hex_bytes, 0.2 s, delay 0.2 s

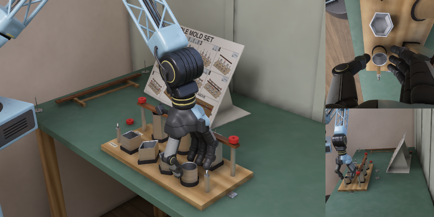R 40 645 1012, 5 100 1, 74 -4 67, 52, tips 0 -39 176, 30 36 178, 0 36 178, -30 35 178. Base. Camera 719, -2 43 90, 100 5 0

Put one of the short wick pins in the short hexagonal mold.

7F680F653800800800A96800800800800800800800800800800800800800800800
